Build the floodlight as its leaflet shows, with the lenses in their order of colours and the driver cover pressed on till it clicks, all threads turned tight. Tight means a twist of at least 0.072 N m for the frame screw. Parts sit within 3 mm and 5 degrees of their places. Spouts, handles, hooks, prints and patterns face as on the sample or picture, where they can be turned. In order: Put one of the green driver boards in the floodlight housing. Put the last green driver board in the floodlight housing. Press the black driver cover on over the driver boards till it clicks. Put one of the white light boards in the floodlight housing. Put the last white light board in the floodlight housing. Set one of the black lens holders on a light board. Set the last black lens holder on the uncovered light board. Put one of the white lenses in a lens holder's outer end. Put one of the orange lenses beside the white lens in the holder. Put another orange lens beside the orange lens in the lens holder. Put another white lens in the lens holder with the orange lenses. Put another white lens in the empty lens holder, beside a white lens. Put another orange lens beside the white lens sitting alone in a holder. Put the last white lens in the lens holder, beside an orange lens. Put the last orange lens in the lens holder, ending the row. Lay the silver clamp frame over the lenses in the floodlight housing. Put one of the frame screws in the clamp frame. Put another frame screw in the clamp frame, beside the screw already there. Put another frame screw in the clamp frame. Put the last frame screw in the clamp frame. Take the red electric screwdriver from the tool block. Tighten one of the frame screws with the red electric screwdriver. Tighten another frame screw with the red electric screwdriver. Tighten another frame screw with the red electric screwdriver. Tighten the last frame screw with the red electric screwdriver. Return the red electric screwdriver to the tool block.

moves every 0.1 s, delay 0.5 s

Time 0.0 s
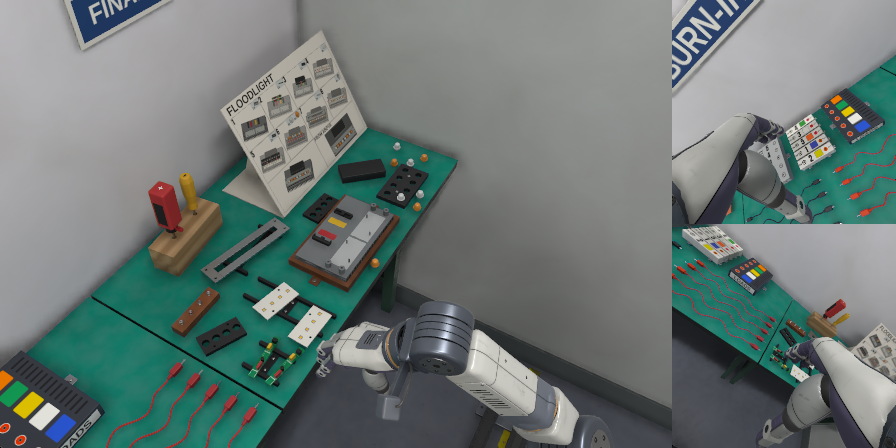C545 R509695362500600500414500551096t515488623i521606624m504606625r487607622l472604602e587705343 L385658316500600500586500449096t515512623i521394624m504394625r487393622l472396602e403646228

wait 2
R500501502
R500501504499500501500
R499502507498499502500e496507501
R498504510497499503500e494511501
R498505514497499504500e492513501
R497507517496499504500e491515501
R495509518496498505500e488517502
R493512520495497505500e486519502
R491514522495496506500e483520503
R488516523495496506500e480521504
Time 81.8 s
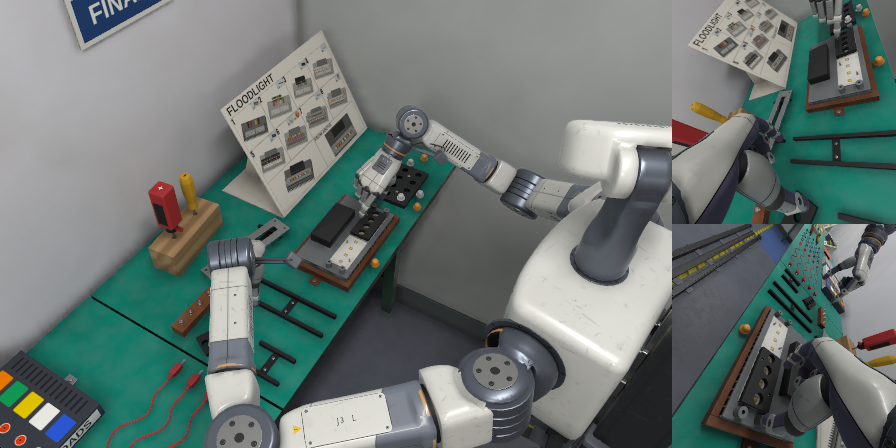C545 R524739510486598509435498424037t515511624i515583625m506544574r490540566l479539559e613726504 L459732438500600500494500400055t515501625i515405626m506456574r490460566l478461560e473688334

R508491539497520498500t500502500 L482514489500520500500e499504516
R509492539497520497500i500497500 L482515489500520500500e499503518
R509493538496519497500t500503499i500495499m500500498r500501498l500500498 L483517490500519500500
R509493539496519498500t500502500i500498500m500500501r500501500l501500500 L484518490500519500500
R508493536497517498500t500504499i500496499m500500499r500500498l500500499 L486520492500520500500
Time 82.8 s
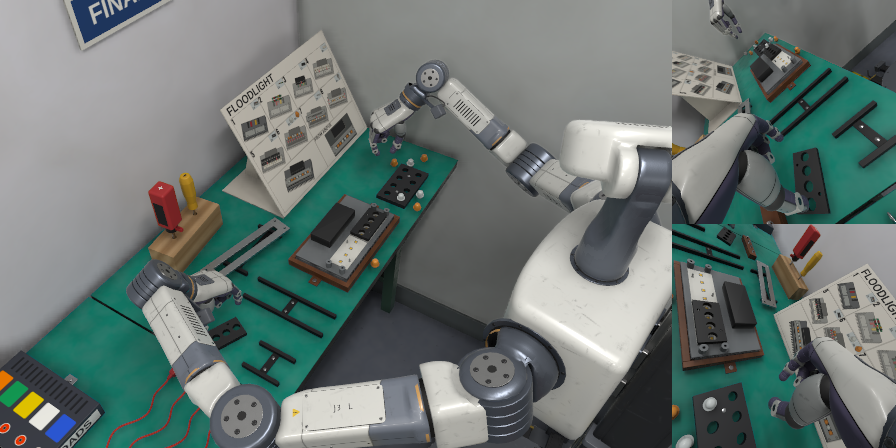C545 R532729546498600502402498479013t515526624i515565625m506544573r490541565l479539559e615716511 L442745427501600501436501423055t515501625i515405626m506456574r490460566l478461560e472694346

L500501500
hold
hold
L499506500
L499513501
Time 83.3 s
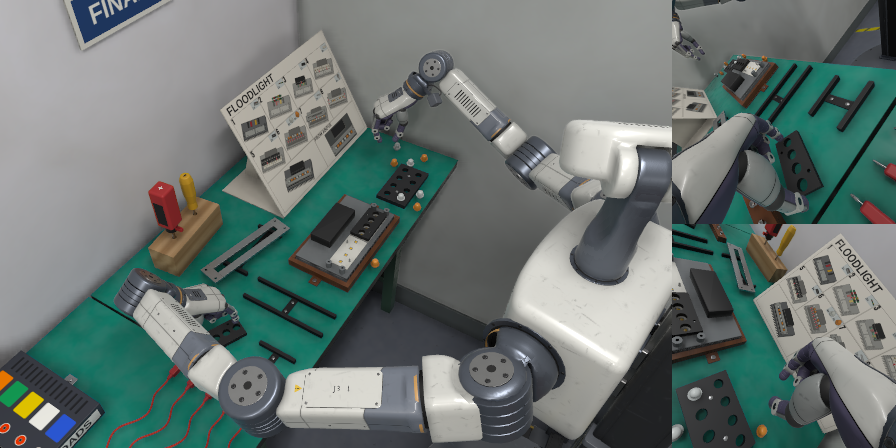C545 R534727554500600500400500493014t515526624i516567625m506543574r490540566l478539560e615713512 L438754425501600501418502443055t515501625i515405626m506456574r490460566l478461560e473697359

L499516501
L500513501
L500508500
hold
hold
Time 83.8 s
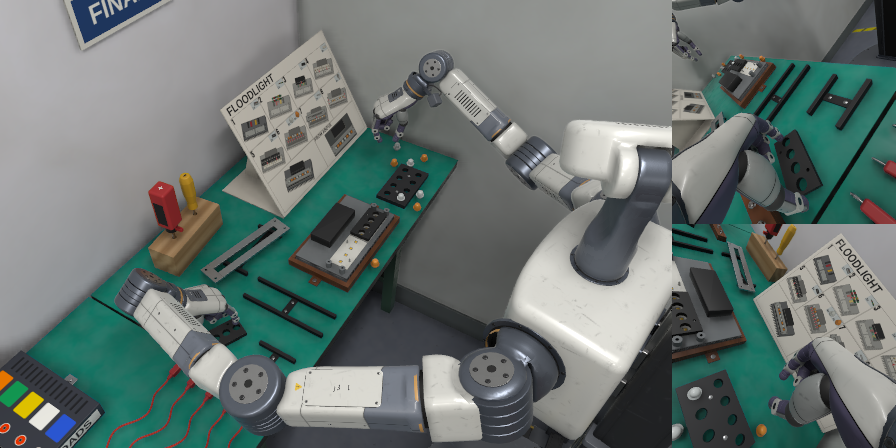C545 R534727554500600500400500493014t515527625i515567625m506543574r490540566l478539560e615713512 L438754425501600501418501443055t515501625i515405626m506456574r490460566l478461560e473697359

Lt500497500i500504500
hold
hold
Lt500496500i500504500
hold
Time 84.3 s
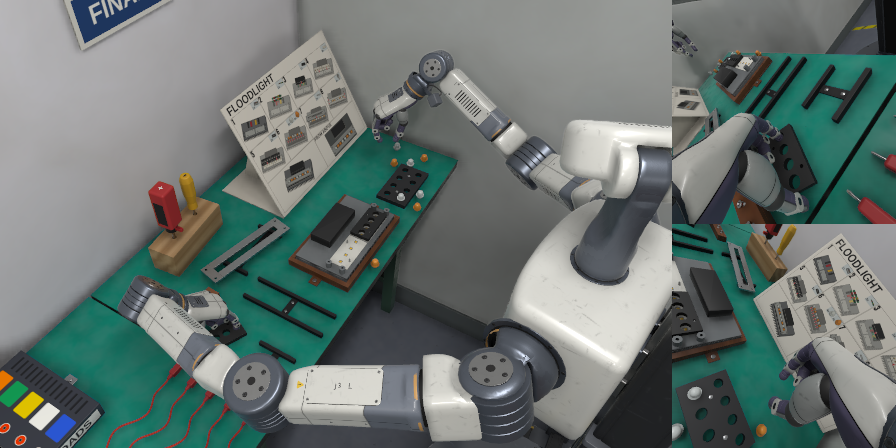C545 R534727554500600500400500493014t515527625i515567625m506543574r490540566l478539560e615713512 L438760425501600501418501443056t515501625i515405626m506456574r490460566l478461560e474700361

Lt500495500i500504500
Lt500495500i500504500
Lt500498500i500501500
Lt500494501i500505500m500500498r500500498l501500499
Lt500493501i500506500m500500497r500500497l501500497
Lt500491501i500507500m500500497
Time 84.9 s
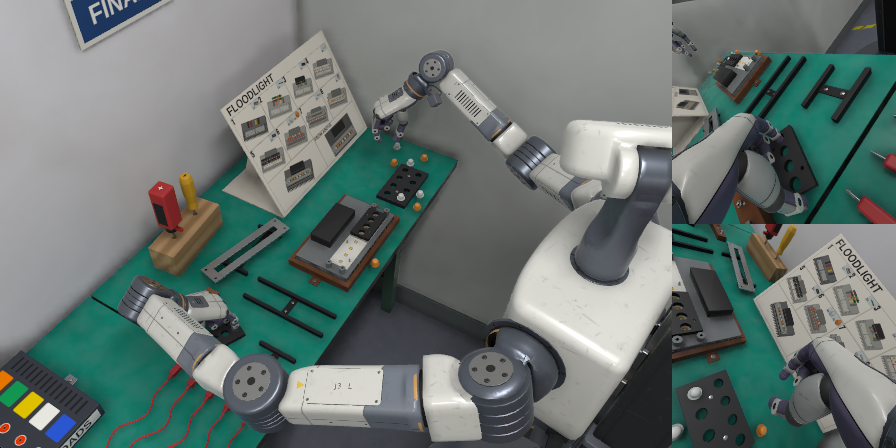C545 R534727554500600500400500493014t515527625i515567625m506543574r490540566l478539560e615713512 L438760425501600501418501443052t515500624i515411626m506456574r490460566l478461560e474700361

Lm500500497r500500497
Lm500500497r500500497l500500497
Lm500500497
Lm500500497r500500497
Lm500500497r500499498l500499498
L500498500
L500494500t500493500i500504500
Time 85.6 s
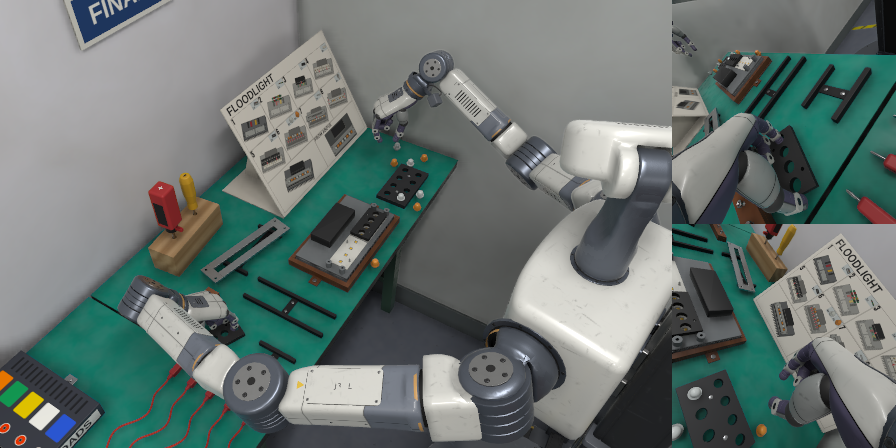C545 R534727554500600500400500493014t515527625i515567625m506543574r490540566l478539560e615713512 L438760425501600501418501443050t515500624i515413625m506456571r490460563l479461557e474700361

L504488503r499499500
L512483509500498500500e497493489
L523481517500495500500t500495500m500500501l500500501e496493485
L534481525500493500500e497495484
L541483531500493500500e499497488
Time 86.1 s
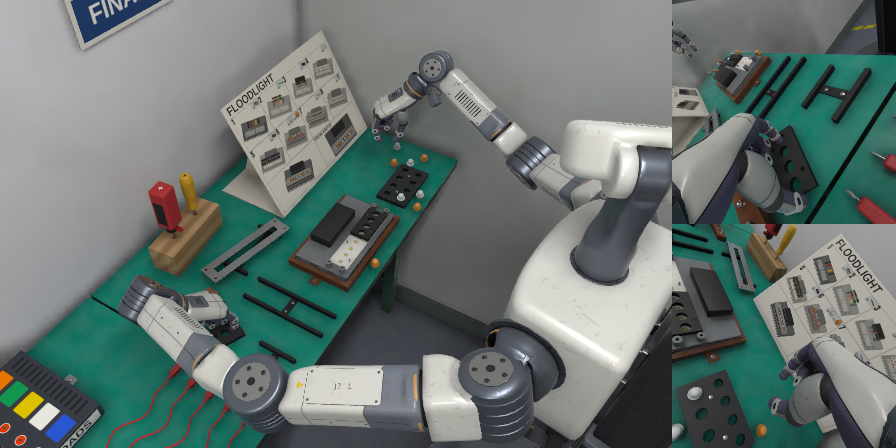C545 R534727554500600500400500493014t515527625i516567625m506543574r490540566l478539560e615713512 L438759425501600501418501443050t515499625i515413625m506456566r490459559l479460553e474700361

L544485533501492500500m500500501r500500501
L544488534501492499500
L544490533500492499500
L545491534500492500500
L546491534501492500500e500497511
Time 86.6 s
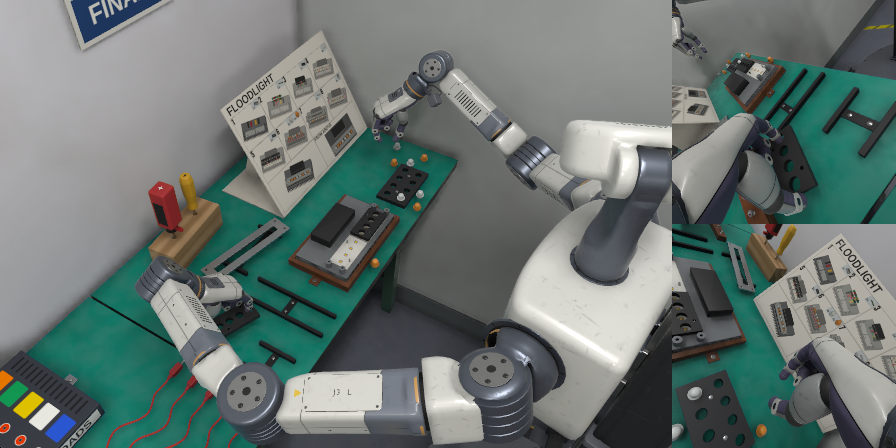C545 R534727554500600500400500493014t515527625i515567625m506543574r490540566l478539560e615713512 L448751432501600500422501438050t515498624i515412625m506456567r490459560l478460554e473697355

L546492534501492500500e500495515
L544493533500493499500
L545496533500493499500
L545497534500492500500
L545499534500492500500
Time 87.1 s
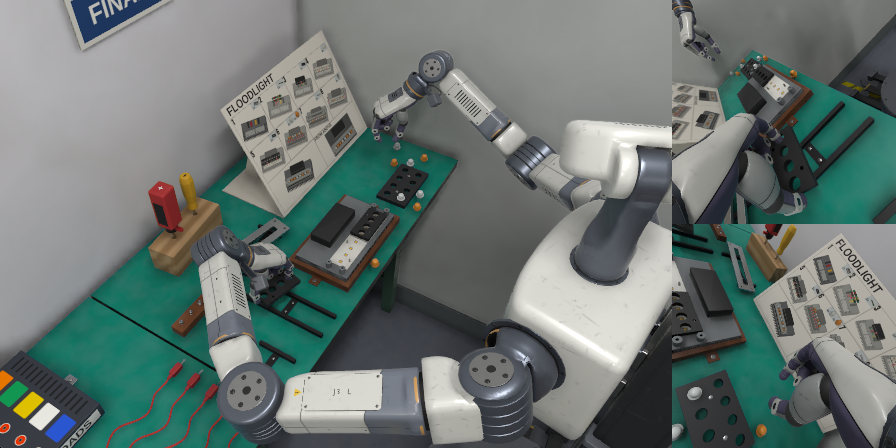C545 R534727554500600500400500493014t515527625i516567625m506543574r490540566l478539560e615713512 L472745451500600501432501427050t515498624i515412625m506456568r490459560l478460554e473697357

L544502534501492500500e507498529
L539507529501493500500e508500528
L529512521500494500500e507502521
L517512512e505504512
L507507505
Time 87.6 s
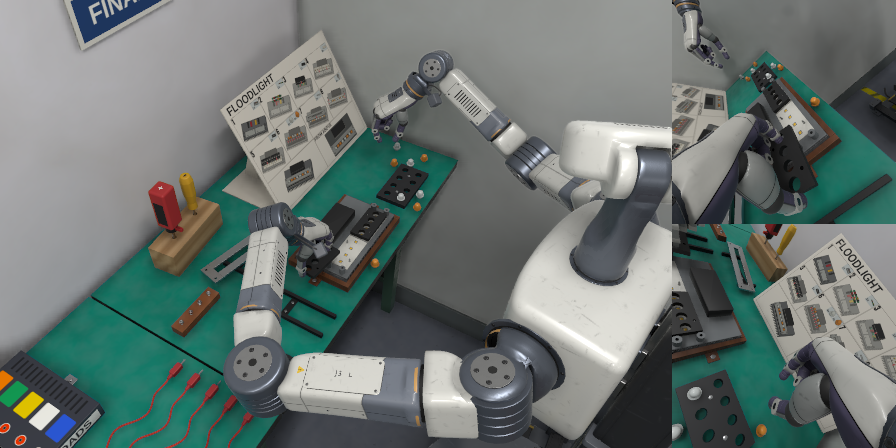C545 R534727554500600500400500493014t515527625i516567625m506543574r490540566l478539560e615713512 L494743468501600500442501418050t515498624i515412625m506456568r490459560l478460554e474696369

hold
L500500500501500500500
hold
hold
L500500501499500500500
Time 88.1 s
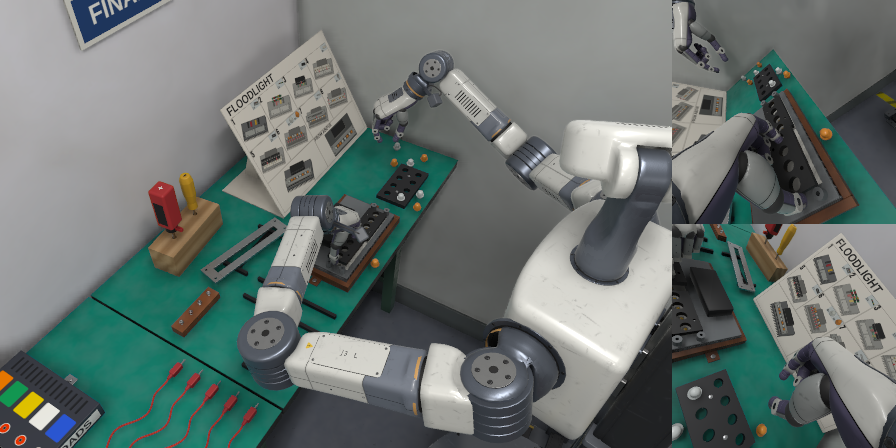C545 R534727554500600500400500493014t515527625i515567625m506543574r490540566l478539560e615713512 L507747478501600501449501414050t515498624i515412625m506456568r490459560l478460554e477697378

L500501502499499500500
L501501502
L500502501
L500503500
L500505500
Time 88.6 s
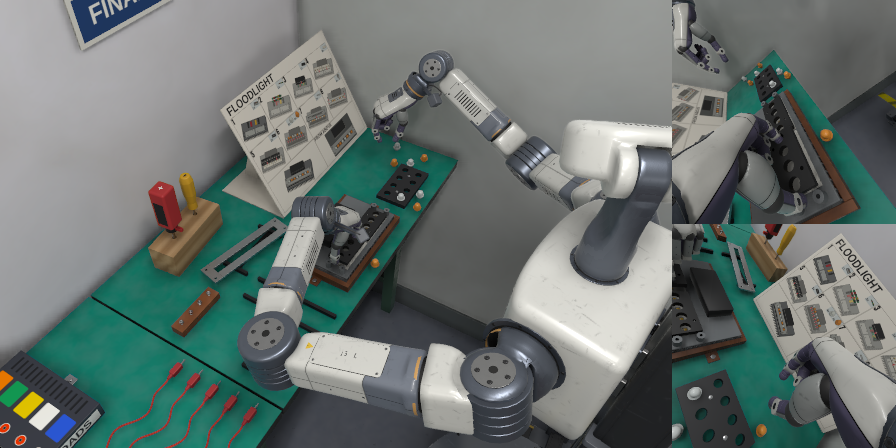C545 R534727554500600500400500493014t515527625i516567625m506543574r490540566l478539560e615713512 L507747478501600501449501414050t515498624i515412625m506456568r490459560l478460554e477697378

L500506500
L500507500
L500505500
hold
hold
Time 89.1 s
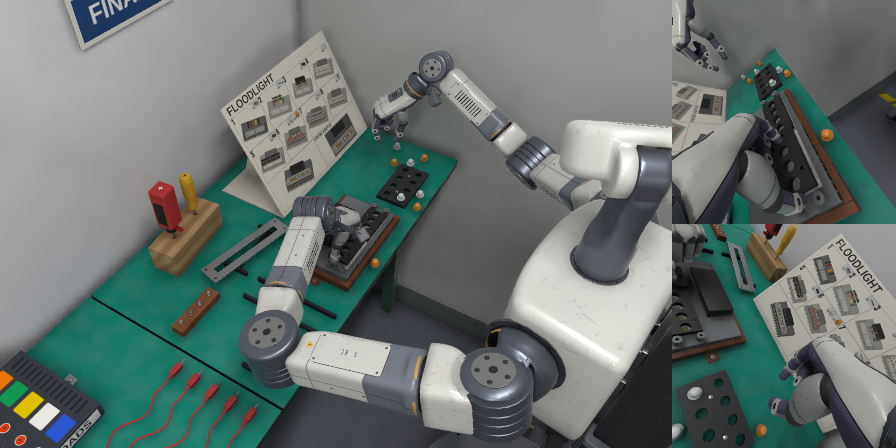C545 R534727554500600500400500493014t515527625i515567625m506543574r490540566l478539560e615713512 L507748478501600501450501414050t515498624i515412625m506456568r490459560l478460554e478697378

L500500500t499497500i501504500
L500501500t500499500i500501500
L500500500t500501500i500499500
Lt501503500i500496500
Lt500504500i500496500
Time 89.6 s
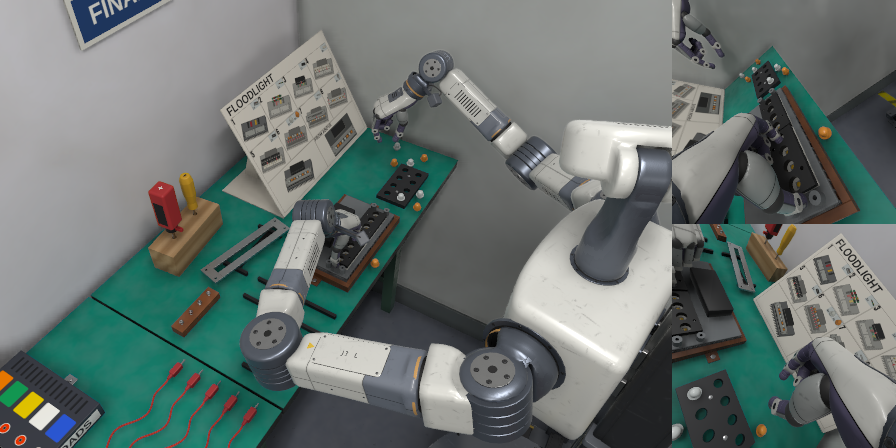C545 R534727554500600500400500493014t515527625i515567625m506543574r490540566l478539560e615713512 L507751479501600501450501414050t515498624i515412625m506456568r490459560l478460554e478698378

Lt500503500
Lt500499500i500497500m500500503r500500502l500500502
Li500498500m500500504l501501502
Ll501501502
Lr500500502
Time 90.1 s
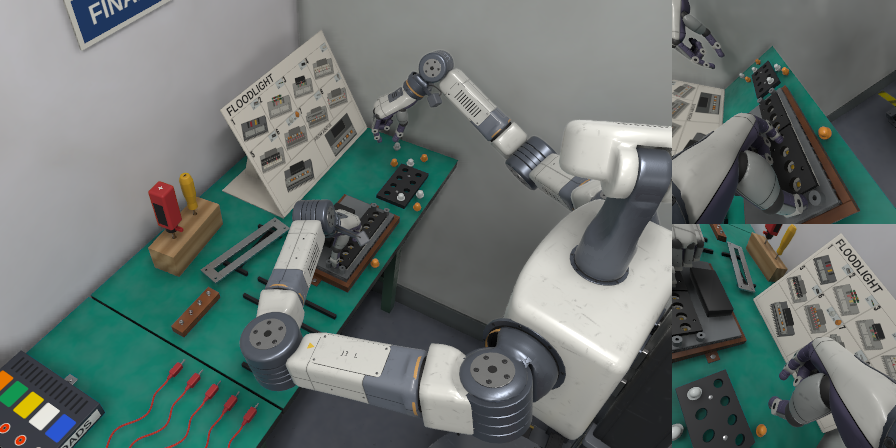C545 R534727554500600500400500493014t515527625i515567625m506543574r490540566l478539560e615713512 L507751479501600501450501414053t515501624i515409625m506456568r490459560l478460554e478698378

R502503494500501500500 L500496500r500501501l500500501
R507509484500502500500 L500488500
R513518473500504500500 L499481498500498500500r500500501
R517525464500505500500 L496479496500494500500m500500501r500500502l500500501
R518532461499506500500 L490479490500488500500t500493500i500506500m500500503r500500503l501500502
R516537463499506500500 L481478484500484500500e490483479
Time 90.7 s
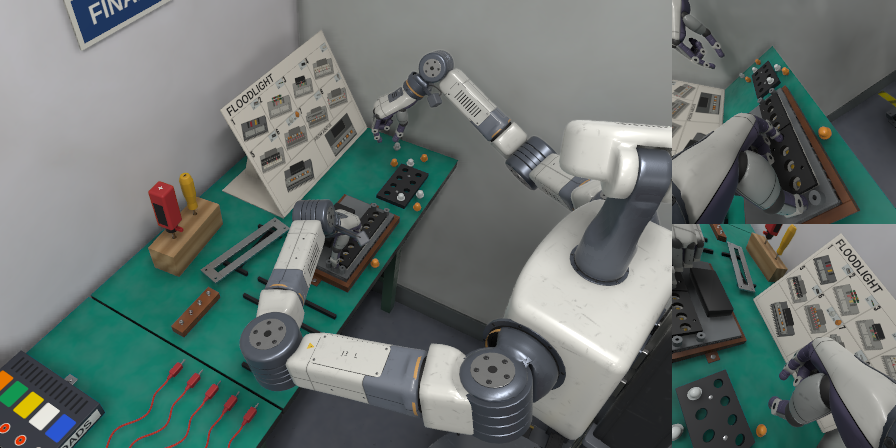C545 R534727554500600500400500493014t515527625i515567625m506543574r490540566l478539560e615713512 L507751478501600501450501414055t515501624i515406625m506456571r490459563l479461557e478698378

R512538472499506500500 L476480479499481500500i500506500e489482472
R507534482500504500500 L473482477500481500500t500494501i500505501m500500499r500500499e490483469
R504524492500503500500 L472486475500481500500t500499500i500501500m500501500r501500500
R501512497 L470487475500481500500m500500501r501500500
L470489475499481500500t500502500m500500501r500500501
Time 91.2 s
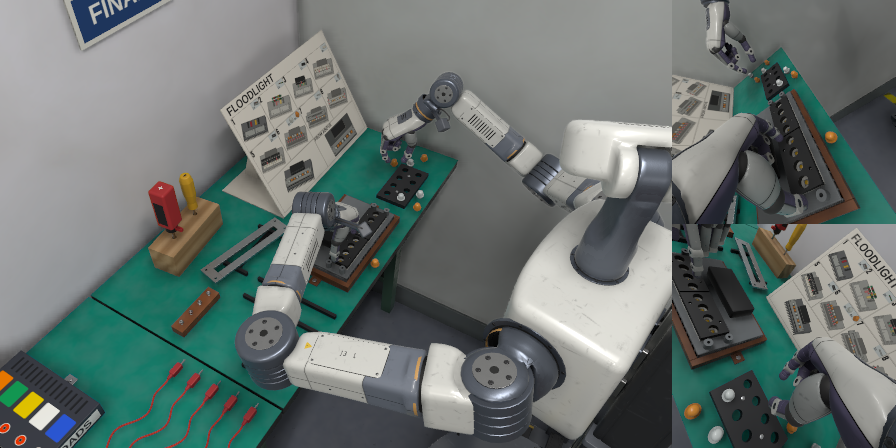C545 R540737541500600500400500500014t515527625i515567625m506543574r490540566l478539560e628724507 L506742477501600501457501410053t515500624i515407625m506456573r490460565l478461558e476694376

L470490474499480500500r499500500
L471492474499480500500
L470492474500480500500
L470492474500481500500
L470493474500481501500
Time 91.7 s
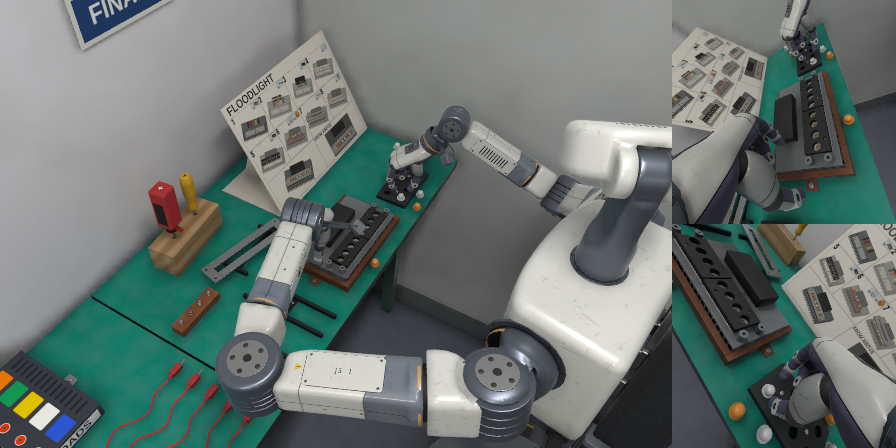C545 R544751532500600500400500507014t515527625i516567625m506543574r490540566l478539560e637732501 L491733464500600501491501400043t515493624i515413625m506457575r491460566l479461559e471686357

L474494477499483501500e501492480
L478495481499486500500
L486497488499491500500
L494500494
L498500499500499500500
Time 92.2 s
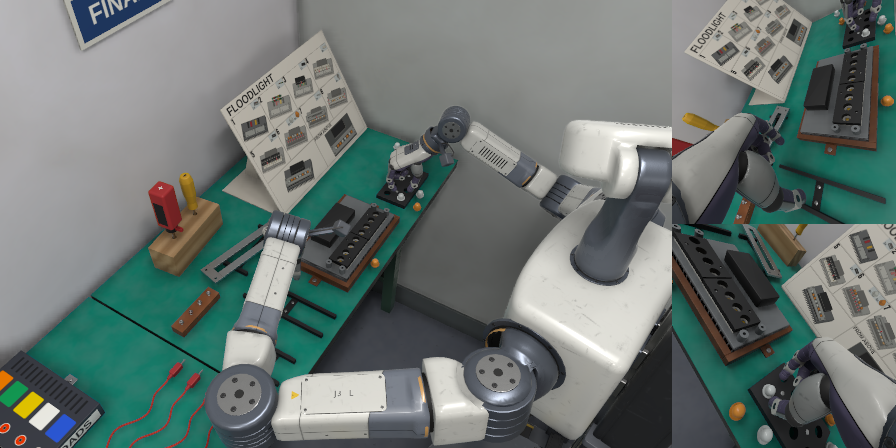C545 R544751532500600500400500506014t515527625i516567625m506543574r490540566l478539560e637732501 L478730452501600501522501402045t515494624i515413625m506457575r490460566l479461559e471684346

hold
hold
hold
hold
R500507500
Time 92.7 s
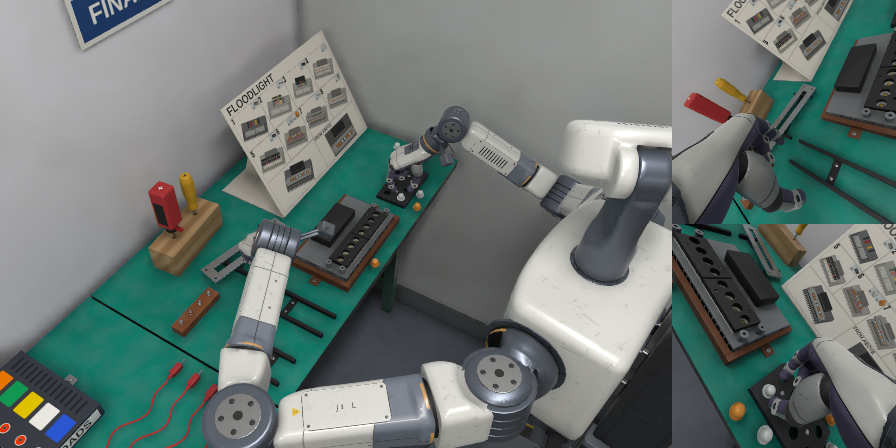C545 R544751532500600500400500506014t515527625i516567625m506543574r490540566l478539560e637732501 L469728444500600500541500409045t515494624i515413625m506457575r490460566l479461559e471682339

R500513500
R500516499
R499513500
R500509500
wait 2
R500501500t500506500i500496500
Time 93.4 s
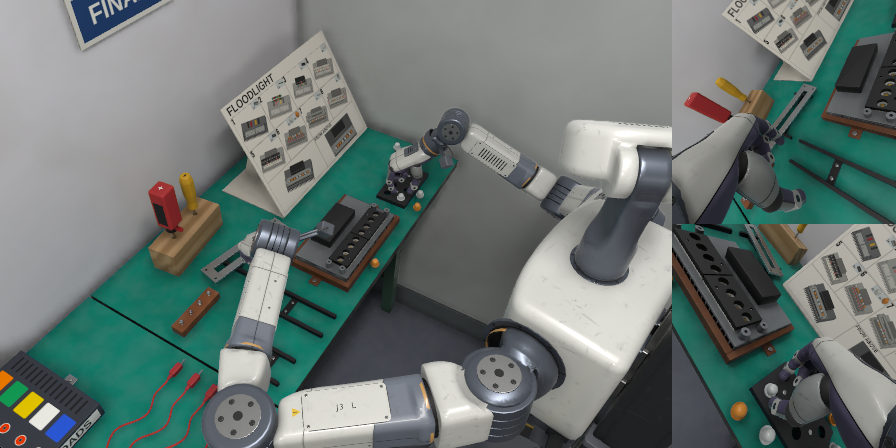C545 R544753532500600500400500506014t515527625i516567625m506543574r490540566l478539560e637733501 L469727444500600500541500409045t515494624i515413625m506457575r490460566l479461559e471682339

hold
Rt500501500
Ri500496500
Ri500496500
Ri500496500
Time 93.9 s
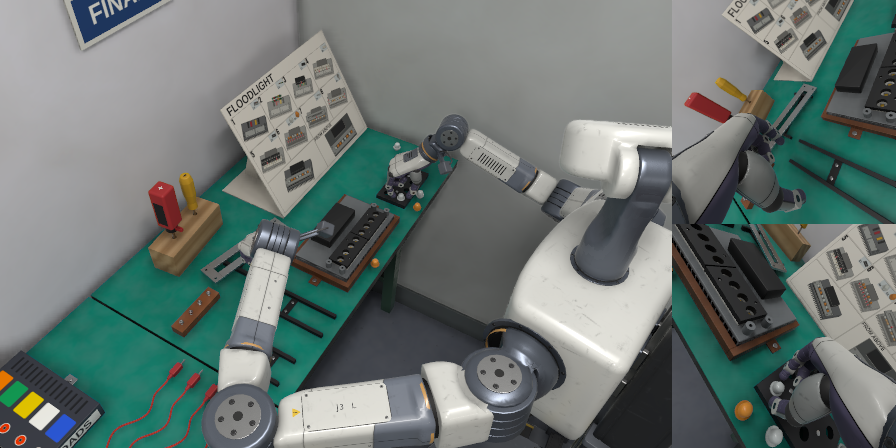C545 R544757532500600500400500506013t515527624i516567625m506543574r490540566l478539560e638734500 L469727444500600500541500409045t515494624i515413625m506457575r490460566l479461559e471682339

Ri500496500
Ri500495500
Rt500502500i500498500
Rt501507499i501496499m500500499r500500499l500500499
Rt501509498i501494497m500500497r500500497l501500497
hold
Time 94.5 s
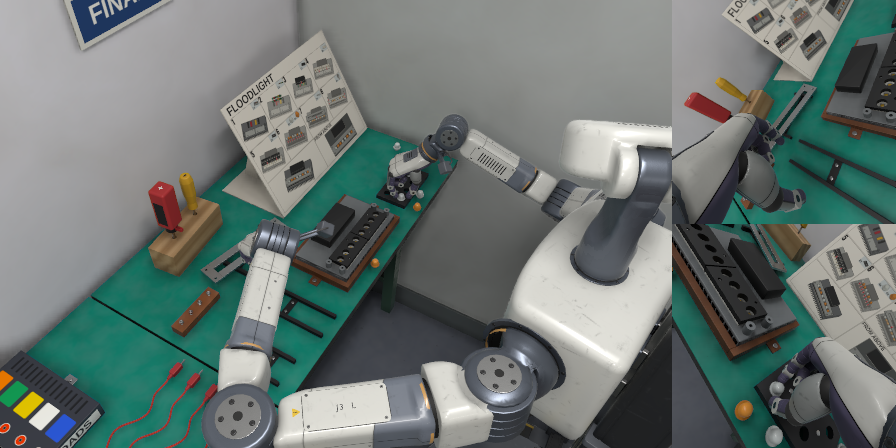C545 R544757532500600500400500506010t515527625i516560625m506543574r490540566l478539560e638734500 L469727444500600500541500409045t515494624i515413625m506457575r490460566l479461559e471682339

Rt500507498i501493498m500500497r500500497
Rm500500497r500500497l500500498
Rm500500497l500500498
Rm500500497r500500497l500500498
R500498500t500505499i501494498m500500497l500501498
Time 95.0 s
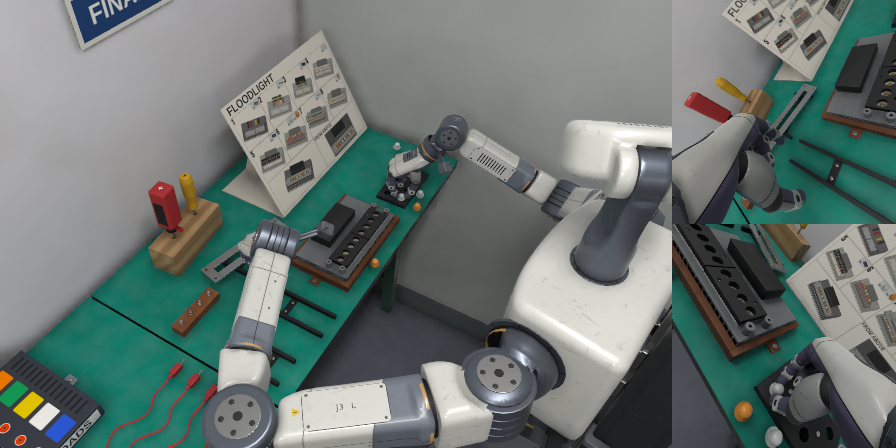C545 R544757532500600500400500506004t515531624i516558625m506544573r490540565l478539559e638734500 L468728444500600500541500409045t515494624i515413625m506457575r490460566l479461559e471682339

R500494500t500504499i501495498m500500497r500501498
R499487498t500503500i500496499
R496479493500502500500m500500501r500501500
R489474483500503500500r500500501l500500501
R480474471500505500500i501497499
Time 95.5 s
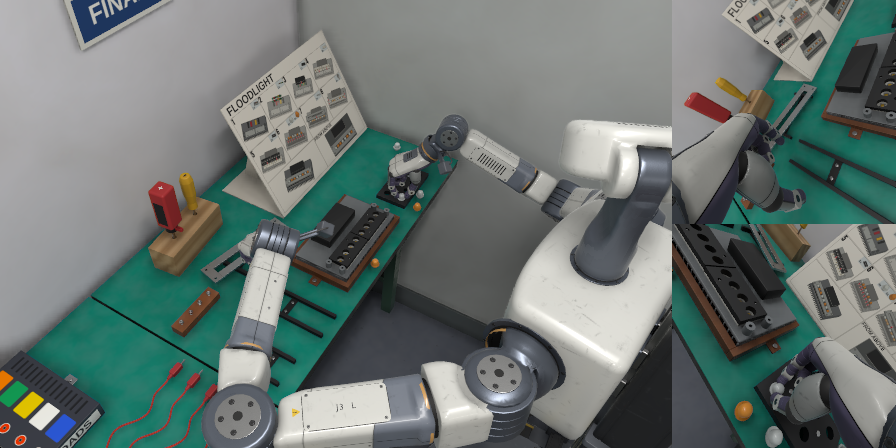C545 R544757532500600500400500506004t515532624i516558625m506544568r490540560l479539555e638734500 L468727444500600500541500409045t515494624i515413625m506457575r490460566l479461559e471682339

R473478462500506499500t501503499m500500501r500500502l500500502
R470483457500506499500m500500501
R470488455500506500500i500497499
R470492455500506500500m500500501
R470494455499506500500
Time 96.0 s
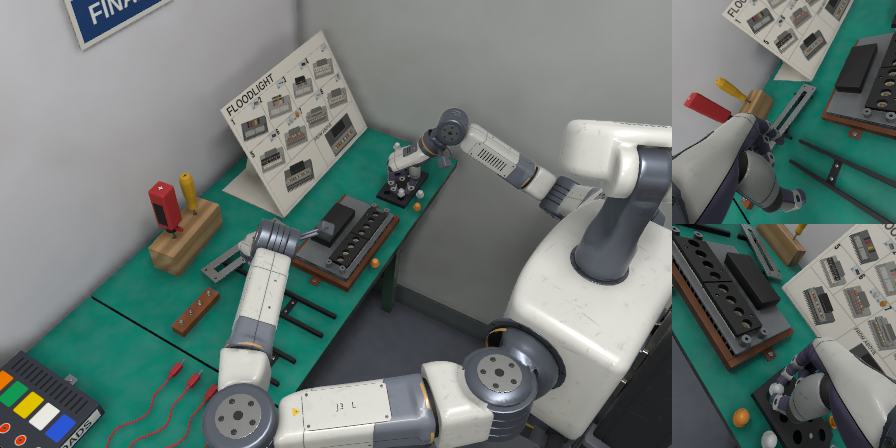C545 R542749529500600500400500509004t515531625i516558626m506544567r490541559l479540554e636732501 L469727444500600500541500409045t515494624i515413625m506457575r490460566l479461559e471682339

R469495455499506500500
R469498454500506501500
R469500455500506500500
R470502455500506500500
R469504455500506500500
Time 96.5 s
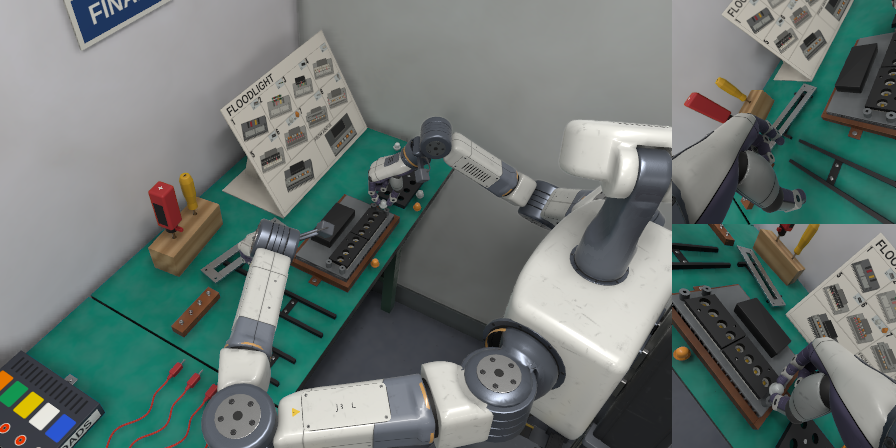C545 R528741509500600500402500519005t515531624i516558625m506544569r490541561l478540556e622735499 L469727444500600500541500409045t515494624i515413625m506457575r490460566l479461559e471682339

R474508461500506500500
R480510470500505500500
R488509482e490502492
R495506492e497500499
hold
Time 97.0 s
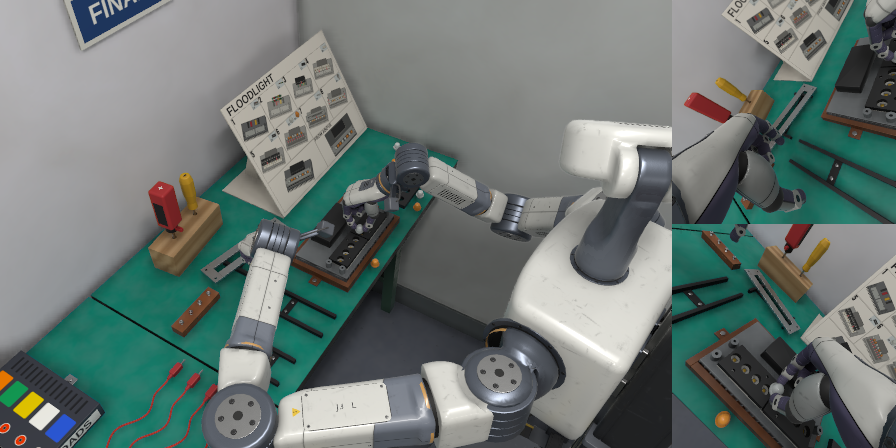C545 R513740486500600500404500529005t515531624i516558625m506544569r490541561l478540556e604738491 L469727444500600500541500409045t515494624i515413625m506457575r490460566l479461559e471682339

hold
hold
R498500500
R497501500
R497501500
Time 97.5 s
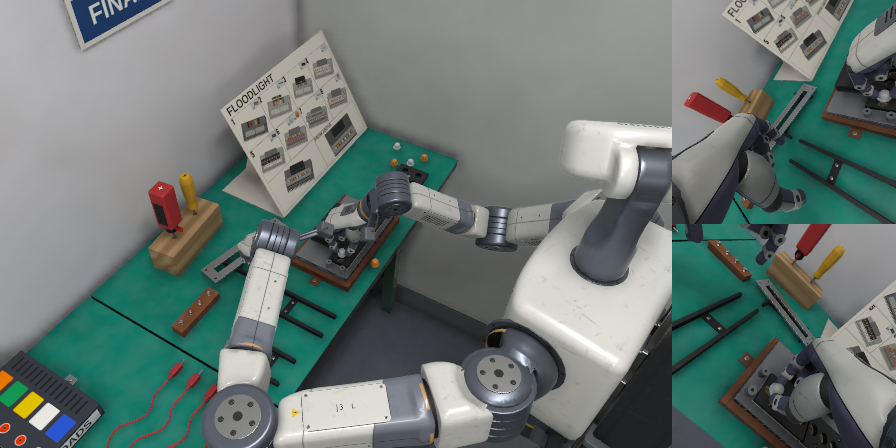C545 R504744473500600500407500536005t515531624i516558625m506544569r490541561l478540556e595739485 L469728444500600500541500409045t515494624i515413625m506457575r490460566l479461559e471682339

R499502500m500500501r500500501l501499501
R500504500
R500506500
R500508500
R500508500
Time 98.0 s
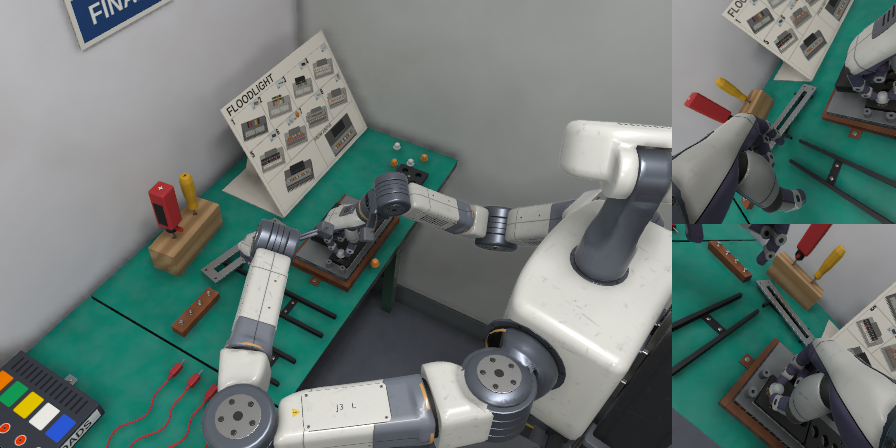C545 R504744473500600500406500535005t515531624i516558625m506544569r490541561l478540556e595739485 L469727444500600500541500409045t515494624i515413625m506457575r490460566l479461559e471682339

R500506500
hold
hold
hold
R500501500t500502500i500499500
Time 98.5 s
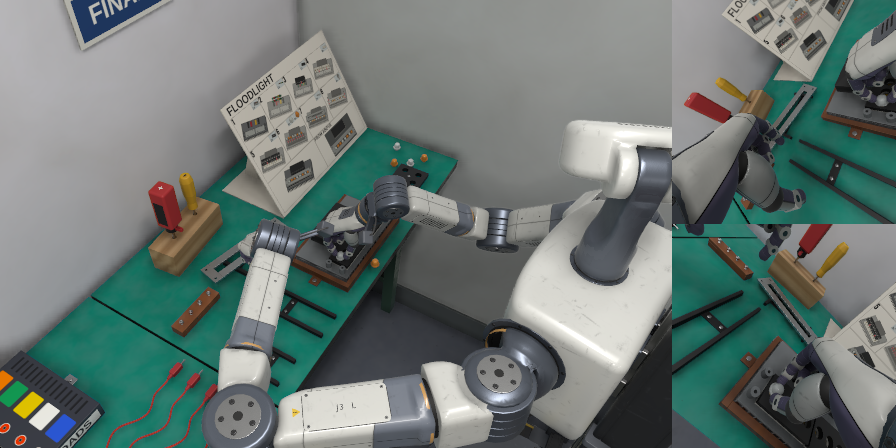C545 R503747473500600500406500535005t515531624i516558625m506544570r491541562l479539557e596740484 L468727444500600500541500409045t515494624i515413625m506457575r490460566l479461559e471682339

Rt499500500i500499500
Rt500498500i500502500
R500500500t500496500i499504500
Rt500493500i499509500m500500501r500500501l500500501
Ri499510500m500500502r500500502l500500502
Rt500499500i499510500m500500502
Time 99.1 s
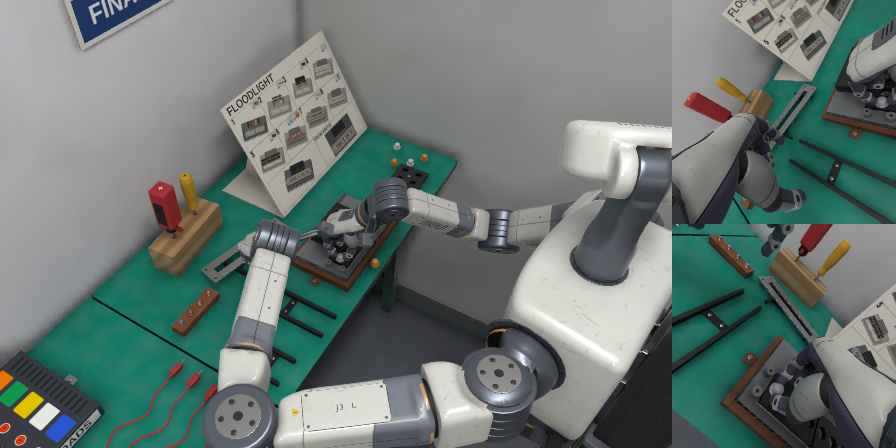C545 R503748473500600500406500535005t515531625i516558626m506544570r491541562l479539557e596740484 L469727444500600500541500409045t515494624i515413625m506457575r490460566l479461559e471682339

Ri500505500m500500502r499500502l500500502
Ri500500499m500500502
R500495500i500498500r500499501
R500488500i500498500r500499501
R504484505
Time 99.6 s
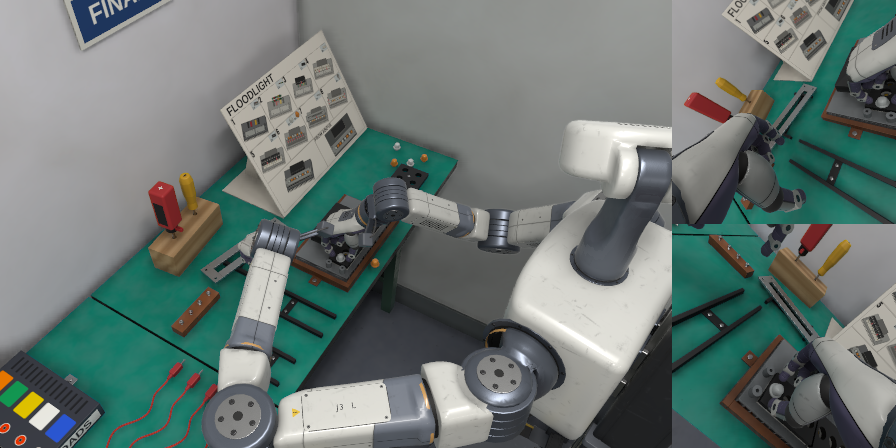C545 R503748473500600500406500535016t515524625i515567625m507544572r491541564l479539558e596740484 L469727444500600500541500409045t515494624i515413625m506457575r490460566l479461559e471682339

R512488512500499500500
R522493523500497500500i500499500
R531497531500496500500
R536499537500495500500
R538500537500494500500
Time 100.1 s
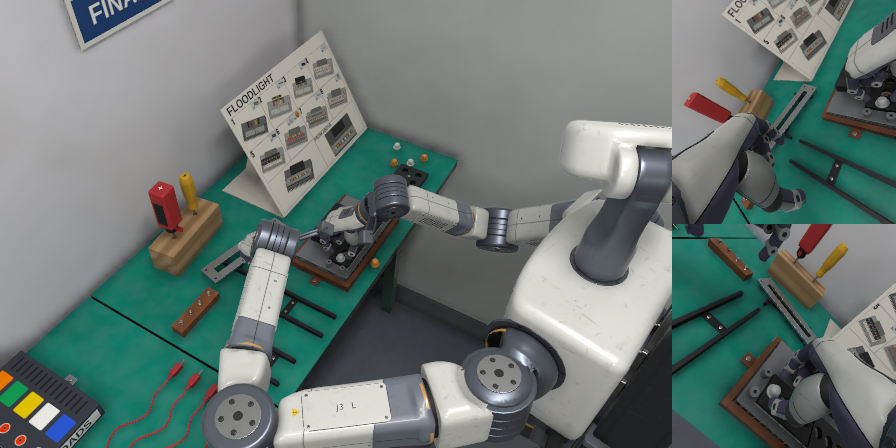C545 R504745473500600500406500535015t515526625i515568625m507544574r490540566l479539559e595740484 L469727444500600500541500409045t515494624i515413625m506457575r490460566l479461559e471682339

R538501538500494500500
R538502538500495500500
R538503538500495499500
R537504537500495500500
R537505537500495500500
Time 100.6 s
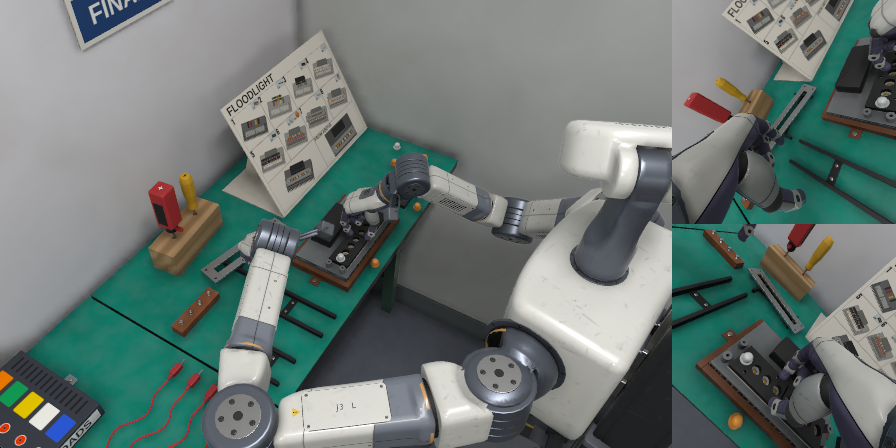C545 R516743486500600500404500530014t515526625i515568625m507544574r490540566l479539559e606739491 L469727444500600500541500409045t515494624i515413625m506457575r490460566l479461559e471682339

R537506538500495500500
R536508537500494500500
R536511537500494500500
R531514532500495500500
R522515522500497500500
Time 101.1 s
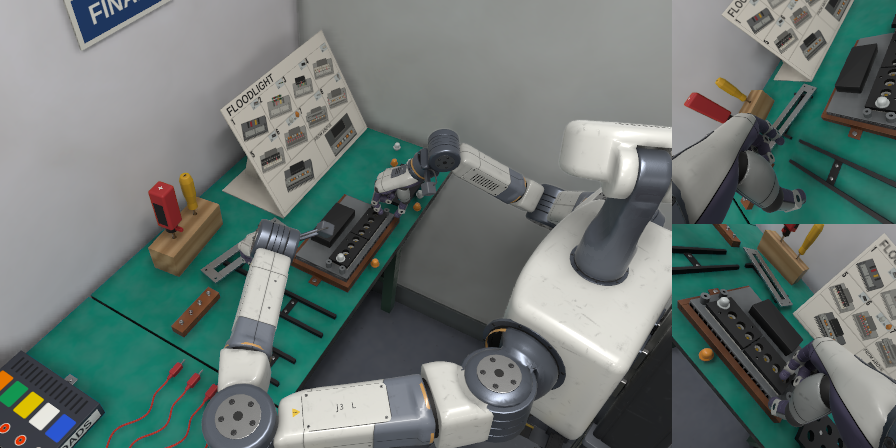C545 R537744507500600500402500520014t515526625i515568625m507544574r490540566l479539559e633735499 L468728444500600500541500409045t515494624i515413625m506457575r490460566l479461559e471682339

R512513512500498500500
R505507505
hold
R500500500
hold
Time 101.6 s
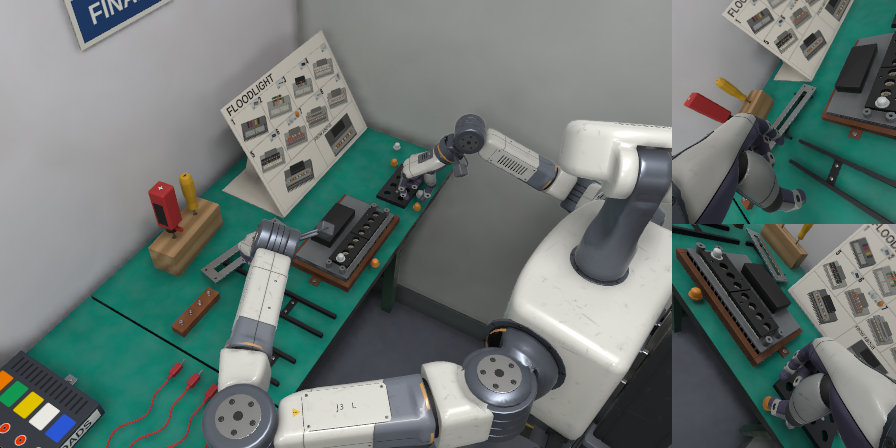C545 R552749522499600500401499511014t515526625i515568625m507544574r490540566l479539559e648730500 L469727444500600500541500409045t515494624i515413625m506457575r490460566l479461559e471682339

R500501500
R500507499500500499500
R500513499
R500515499
R500513500
R500509500
hold
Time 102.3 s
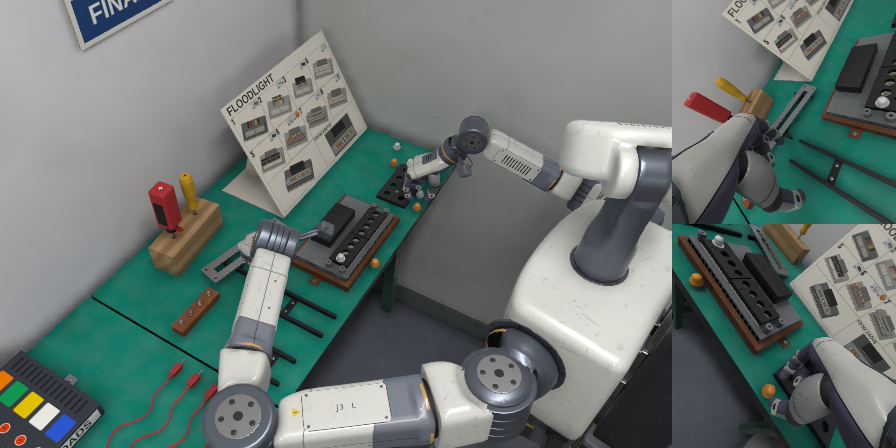C545 R554752525500600500401500510014t515526625i515568625m507544574r490540566l479539559e652730500 L469727444500600500541500409045t515494624i515413625m506457575r490460566l479461559e471682339

hold
Rt500506500i500496500
hold
Rt500506500i500495500
Rt500506500i500495500
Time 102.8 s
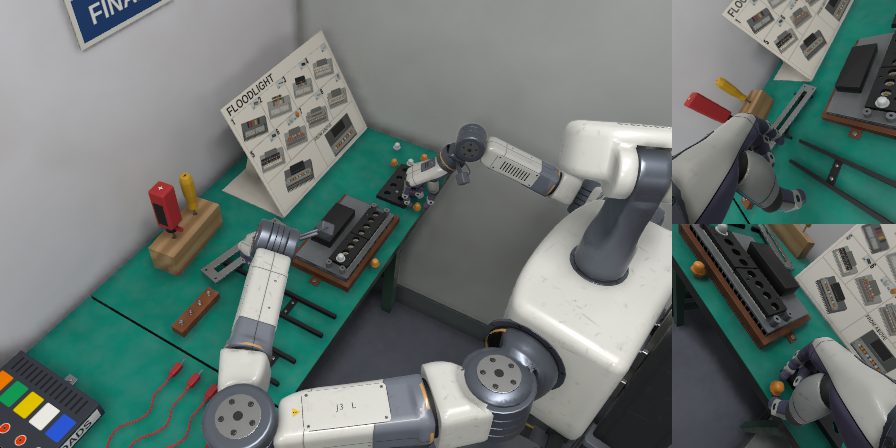C545 R554758524500600500401500510014t515526625i515568625m507544574r490540566l479539559e652731498 L469727444500600500541500409045t515494624i515413625m506457575r490460566l479461559e471682339

Rt500505500i500495500
Rt500505500i501495500
Rt500504499i500496499
Rt501507497i501493497m500500497r500500497l500500498
hold
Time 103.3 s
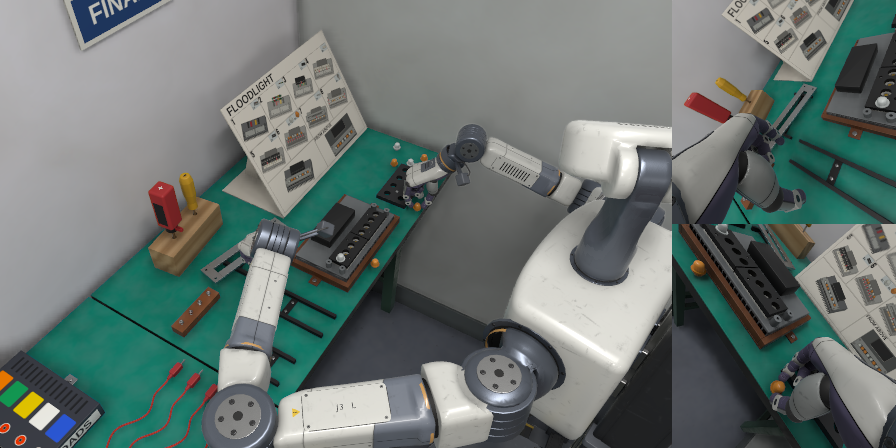C545 R554758524500600500401500510006t515532625i515563625m507544574r490540566l479539559e652731498 L469727444500600500541500409045t515494624i515413625m506457575r490460566l479461559e471682339

Rt501510497i502491498m500500497r500500497l501500497
Rm500500497r500500497
Ri501491498m500500497l501501498
Rm500500497r500500497l500500498
hold
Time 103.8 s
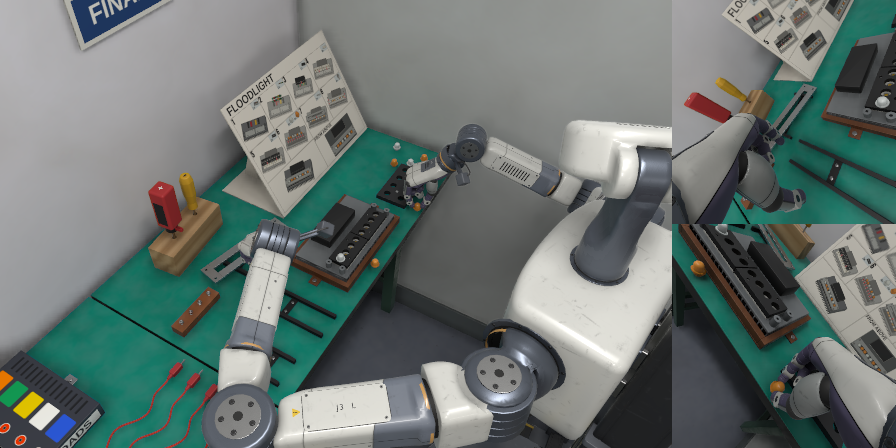C545 R554758524500600500401500510003t515534625i516560625m507544572r490540565l478539558e652731498 L469727444500600500541500409045t515494624i515413625m506457575r490460566l479461559e471682339

R500498500t500508498i501492498m500500497r500501498l500500498
R500494500t500507498i501493498
R496486497t501506498i501494498m500500499r500502499l500501499
R491479491500499500500m500500501r500501500
R482476482t501506499i501495499m500500502r500501501l500500501
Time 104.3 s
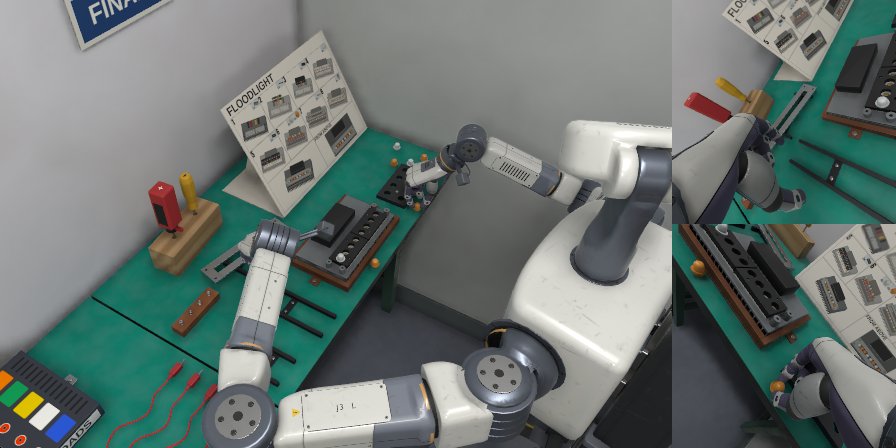C545 R554758524500600500401500510002t515535625i515560626m507544568r490540560l479540555e652731498 L469727444500600500541500409045t515494624i515413625m506457575r490460566l479461559e471682339

R472477472500498500500r500500502
R463481465500498500500m500499502l501499502
R460485461500498500500t500505499
R459488460499498500500r500500501
R459490460500498500500
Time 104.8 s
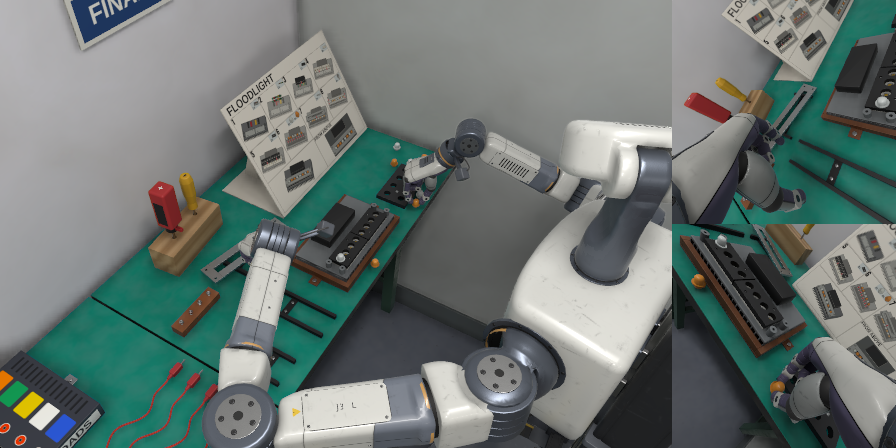C545 R552752522500600500400500510003t515534625i516560626m507544567r490541559l478541553e650730499 L469727444500600500541500409045t515494624i515413625m506457575r490460566l479461559e471682339

R459493460500498500500m500500501
R459496460500498501500
R459498460500498501500
R459500460500498501500
R463503464500498500500
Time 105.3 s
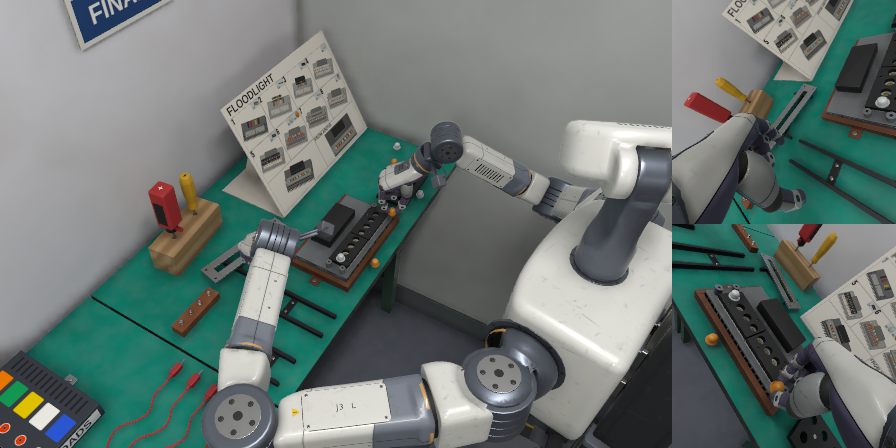C545 R534743504500600500400500506002t515535625i516561626m507543569r490541561l479540555e632733501 L469727444500600500541500409045t515494624i515413625m506457575r490460566l479461559e471682339

R472508473500498500500
R483508482
R493505493
L501500500
hold
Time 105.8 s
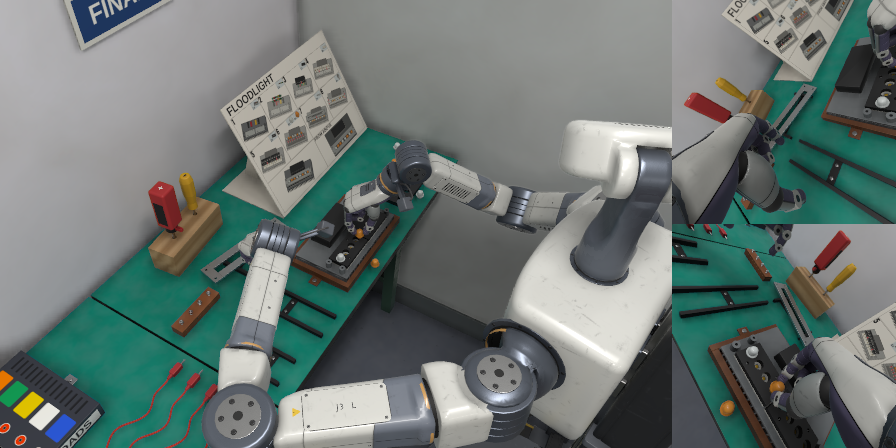C545 R513742484500600500400500503002t515535625i516561626m507543570r490541561l479540556e610735496 L469727444500600500541500409045t515494624i515413625m506457575r490460566l479461559e471682339

R500500500
hold
R500501499t501505498i500495498r500500501l500500501
R500501499499500501500
R500502499
